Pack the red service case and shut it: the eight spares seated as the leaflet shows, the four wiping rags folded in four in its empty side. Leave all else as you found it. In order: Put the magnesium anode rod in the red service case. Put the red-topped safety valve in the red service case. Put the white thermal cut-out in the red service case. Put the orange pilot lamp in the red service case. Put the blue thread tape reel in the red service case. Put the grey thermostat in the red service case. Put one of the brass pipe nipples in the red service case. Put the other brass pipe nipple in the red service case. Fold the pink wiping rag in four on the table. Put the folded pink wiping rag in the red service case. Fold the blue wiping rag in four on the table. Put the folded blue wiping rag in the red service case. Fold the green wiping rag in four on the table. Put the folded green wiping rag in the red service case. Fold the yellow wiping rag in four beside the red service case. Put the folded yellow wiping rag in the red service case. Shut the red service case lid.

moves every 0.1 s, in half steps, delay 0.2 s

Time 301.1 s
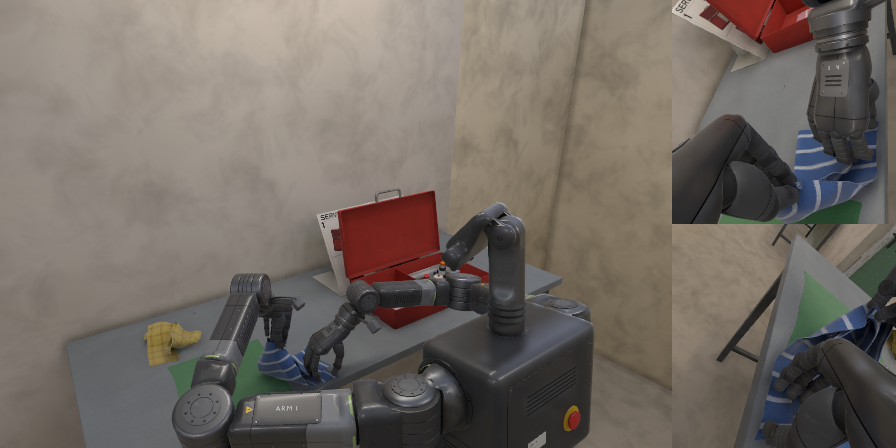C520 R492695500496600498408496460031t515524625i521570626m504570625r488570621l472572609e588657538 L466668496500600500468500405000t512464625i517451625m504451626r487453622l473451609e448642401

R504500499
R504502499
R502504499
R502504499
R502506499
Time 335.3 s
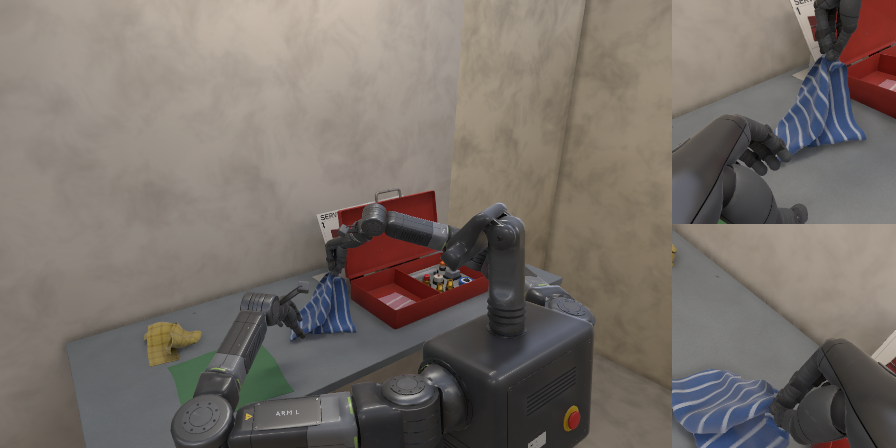C520 R498652563484599495429492570000t509540624i518543623m504553628r487547622l472549609e599629543 L475666509544585529529516406044t515483624i521423625m504423625r487423621l472421609e448645397

R520434463508494500500 L505494490507494473500
R520436463506494500500 L510496493507494473500
R521436465506494498500 L510498493507492473500
R520434463506492498500 L511496495507492473500
R520434461506492500500 L510494493507492473500
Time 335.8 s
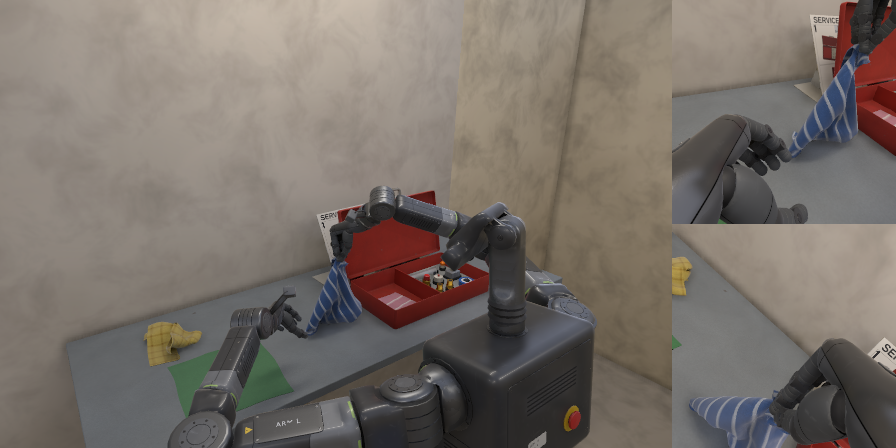C520 R502636554485599500425489566000t509540624i518543623m504553628r487547622l472549609e602620542 L476665507560571537539514409044t515483624i521423625m504423625r487423621l472421609e449647390

R522434462507494502500 L512496492506494471500
R526434461507494502500e512466490 L512496492506494471500
R529438462507492502500e516464491 L513498494507494473500e503504482
R529438462507492502500 L513498494507492473500e504502484
R529436462507492504500 L513496494509492472500e505504482
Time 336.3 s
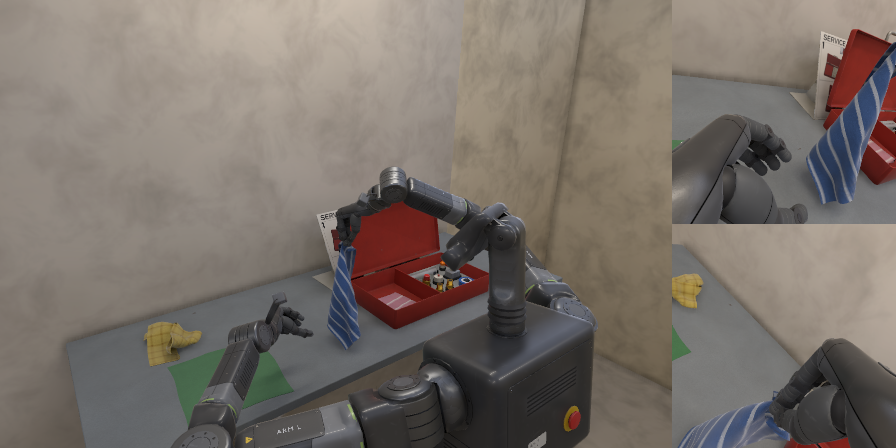C520 R507621545485599505422485560000t509540624i518543623m504553628r487547622l472549609e604612540 L479664505573552545548508412044t515483624i521423625m504423625r487423621l472421609e450649385

R528438461507492504500 L512496492507492473500
R527440463507492504500 L512496492507494473500
R522452469 L511498495506496477500
R517466478502496501500 L508500498504496484500
R509480489
